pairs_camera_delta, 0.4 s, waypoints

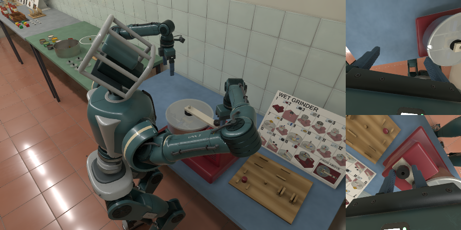R 235 55 983, 4 76 64, -97 18 -15, 41. L -23 -247 1215, 3 76 65, 31 61 -73, 110. Base. Camera 952, -4 -76 -65

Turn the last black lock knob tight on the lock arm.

R: position x=+0 y=+0 z=-1 rotation rx=-1.2 ry=-26.5 rz=-22.6 | L: position x=+0 y=+0 z=+0 | base forward=+0 left=+0 turn_left=+0.0
